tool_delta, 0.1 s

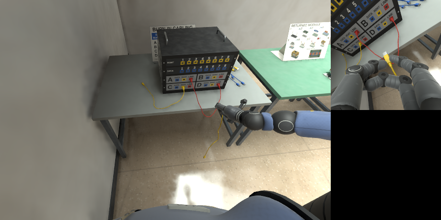R 323 632 544, -14 62 77, 82 51 -26, 0, tips 0 -8 169, 15 18 176, -15 -25 119. Base. Head -7 49. Camera 1562, 0 76 65, 100 1 0

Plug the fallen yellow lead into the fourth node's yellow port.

R540490521501502497500t500515491i500481493m500500500 B500500500
